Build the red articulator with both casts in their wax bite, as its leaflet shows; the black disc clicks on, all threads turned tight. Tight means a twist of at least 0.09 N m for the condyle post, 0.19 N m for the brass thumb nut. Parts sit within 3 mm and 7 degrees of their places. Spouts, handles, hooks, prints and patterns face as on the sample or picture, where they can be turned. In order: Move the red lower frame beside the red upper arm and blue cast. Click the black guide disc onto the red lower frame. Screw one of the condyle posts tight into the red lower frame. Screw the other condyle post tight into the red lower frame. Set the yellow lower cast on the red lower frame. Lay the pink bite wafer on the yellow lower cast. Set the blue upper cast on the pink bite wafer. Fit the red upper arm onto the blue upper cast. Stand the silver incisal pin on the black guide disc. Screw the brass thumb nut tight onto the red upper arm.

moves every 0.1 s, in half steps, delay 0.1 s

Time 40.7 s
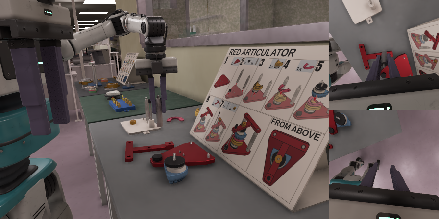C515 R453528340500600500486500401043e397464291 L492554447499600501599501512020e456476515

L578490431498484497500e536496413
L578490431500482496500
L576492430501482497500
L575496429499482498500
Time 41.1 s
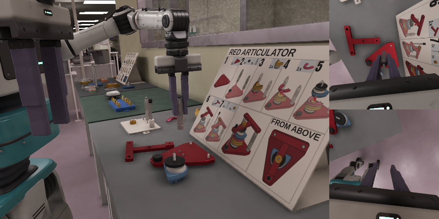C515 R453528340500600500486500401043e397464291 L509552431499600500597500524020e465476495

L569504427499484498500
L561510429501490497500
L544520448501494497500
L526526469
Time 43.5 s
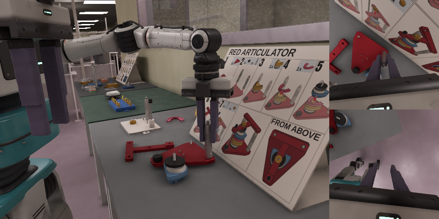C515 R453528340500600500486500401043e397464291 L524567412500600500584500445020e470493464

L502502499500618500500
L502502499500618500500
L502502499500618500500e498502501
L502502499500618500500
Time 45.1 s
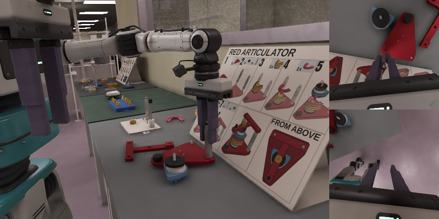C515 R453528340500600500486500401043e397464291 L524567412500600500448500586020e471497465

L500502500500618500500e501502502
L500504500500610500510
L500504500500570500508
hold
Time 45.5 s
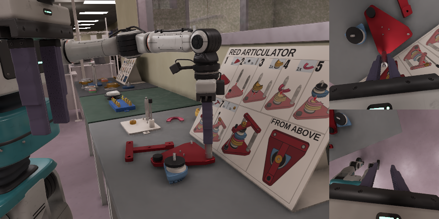C515 R453528340500600500486500401043e397464291 L524567412500600500528500596020e471497465

hold
hold
hold
L500498500500492500500
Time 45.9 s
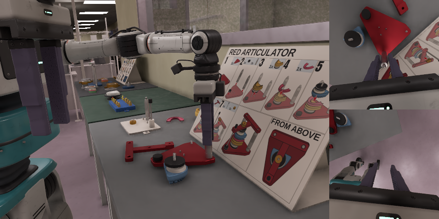C515 R453528340500600500486500401043e397464291 L524568412500600500532500595028e471498465

L502498499500452500500
L502498499500410500500e497492499
L500500500500392500500
L500500500500388500500
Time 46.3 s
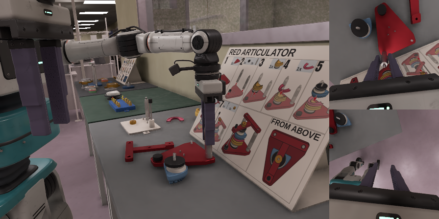C515 R453528340500600500486500401043e397464291 L524567412500600500487500599028e471497465

L500500500500386500500e498496501
L500500500500386500500
L500498500500386500500
L500500500500388500500e499494498
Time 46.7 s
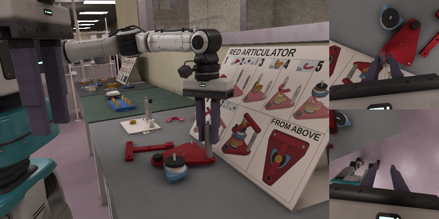C515 R453528340500600500486500401043e397464291 L524567412500600500416500554028e471497465

L498500501500388500500
L500498500500386500500
L500500500500386500500e499496498
L500500500500388500500
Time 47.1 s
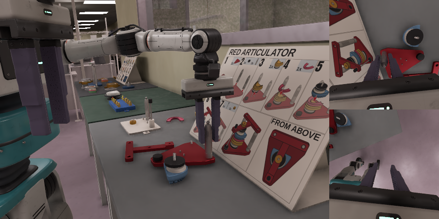C515 R453528340500600500486500401043e397464291 L524567412500600500404500472028e471496465

L500500500500388500500
L500500500500386500500e497494499
L500500500500386500500
L500500500500388500500
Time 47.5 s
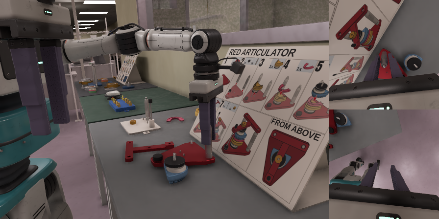C515 R453528340500600500486500401043e397464291 L524567412500600500459501409028e470495464

L500500500498388501500e498494501
L500500500498386501500
L500500500500386500500
L499500498500388500500e497492499
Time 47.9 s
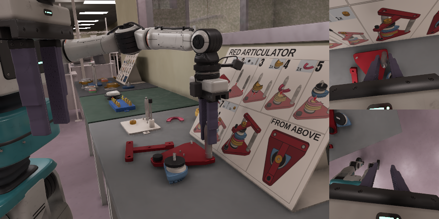C515 R453528340500600500486500401043e397464291 L524567412500600500542500409028e470494464

L500500500500388500500
L500500500500388500500
L500500500500386500500
L500500500500386500500e497490502
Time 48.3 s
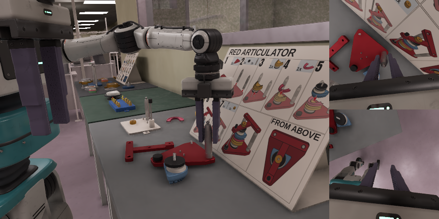C515 R453528340500600500486500401043e397464291 L524567412500600500596500472028e470493463

L500500500500388500500
L500498500500396500487
L500500500500434500500
hold
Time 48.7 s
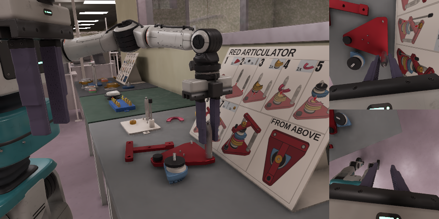C515 R453528340500600500486500401043e397464291 L524567412500600500588500548027e470492463

hold
L500500500500500500500
hold
hold
L500502500500550500500
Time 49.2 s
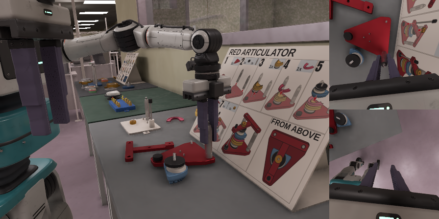C515 R453528340500600500486500401043e397464291 L524567412500600500585500552020e470492463

L500504500500600500500e500502500
L500504500500616500500
L500504500500618500500
L500504500500618500500
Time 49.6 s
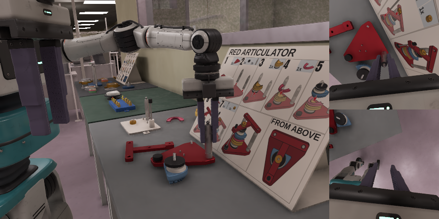C515 R453528340500600500486500401043e397464291 L524567412500600500599500485020e470492463

L500504500500618500500e502502499
L500504500500620500500
L500504500500620500500
L502504499500618500500
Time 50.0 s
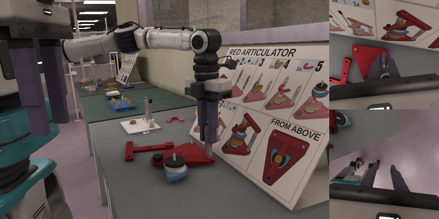C515 R453528340500600500486500401043e397464291 L524567412500600500549500413020e470493464

L502504499500618500500e500504500
L502504499500618500500
L502504499500618500500
L502504499500618500500e499502503
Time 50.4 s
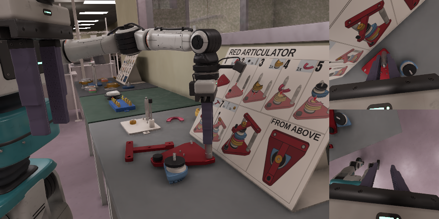C515 R453528340500600500486500401043e397464291 L524567412500600500463500407020e470495464

L502504499500618500500
L502504499500618500500
L502504499500618500500
L500504500500618500500e502500499
